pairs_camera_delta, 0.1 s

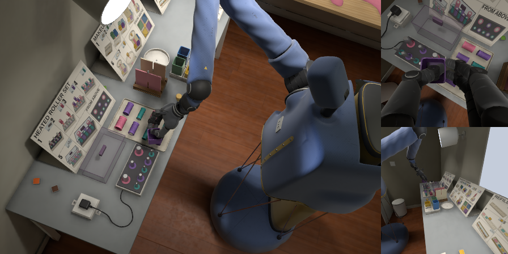R -160 9 1649, -61 41 68, -12 -89 44, 0, tips 0 -9 176, 15 10 178, -15 11 178. Base. Camera 1680, 10 -45 -89

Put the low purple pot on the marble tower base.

position x=+0 y=+0 z=+0 thumb thumb_x=+0 thumb_y=+19 thumb_z=-10 index index_x=+0 index_y=-15 index_z=-6 middle middle_x=+0 middle_y=-15 middle_z=-6 | base forward=+0 left=-8 turn_left=-2.1
